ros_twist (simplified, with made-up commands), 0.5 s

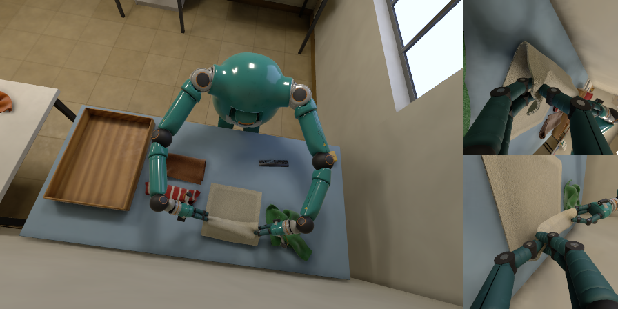R 660 -120 93, 7 79 -60, 5 60 80, 0, tips 0 -3 145, 12 0 145, -12 7 147. L 694 130 71, 20 -71 -68, 36 -59 72, 0, tips 0 4 142, 12 -8 145, -12 -8 145. Base. Camera 756 -87 1117, -38 5 -92, -12 99 10

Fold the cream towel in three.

right_twist: {linear: {x: -0.038, y: 0.001, z: -0.080}, angular: {x: -0.06, y: 0.00, z: 0.13}}
right_gripper: {position: 0.000}
right_thumb: {thumb_x: 0.000, thumb_y: 0.000, thumb_z: 0.000}
right_index: {index_x: 0.000, index_y: 0.000, index_z: 0.000}
right_middle: {middle_x: 0.000, middle_y: 0.000, middle_z: 0.000}
left_twist: {linear: {x: -0.018, y: 0.004, z: -0.043}, angular: {x: 0.01, y: 0.17, z: 0.12}}
left_gripper: {position: 0.000}
left_thumb: {thumb_x: 0.000, thumb_y: 0.000, thumb_z: 0.000}
left_index: {index_x: 0.000, index_y: 0.000, index_z: 0.000}
left_middle: {middle_x: 0.000, middle_y: 0.000, middle_z: 0.000}
cmd_vel: {linear: {x: 0.000, y: 0.000}, angular: {z: 0.000}}
